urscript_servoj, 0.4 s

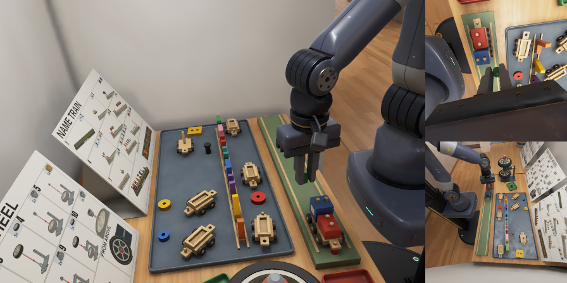R joints -21 9 114 -1 55 101, 335 106 151, 1 -1 -100, 98 19 1, 15. Torso joints 448. Base. Camera 518 661 601, -1 -85 -52, -99 7 -10
servoj([-0.3744, 0.1657, 1.9978, -0.0159, 0.9677, 1.7655])
rq_move(221)
set_torso([0.448])
set_base([0.000, 0.000, 0.0000])

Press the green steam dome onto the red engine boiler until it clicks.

servoj([-0.5594, 0.2379, 2.0959, 0.0027, 0.7993, 2.0951])
rq_move(254)
set_base([0.000, 0.000, -0.0003])
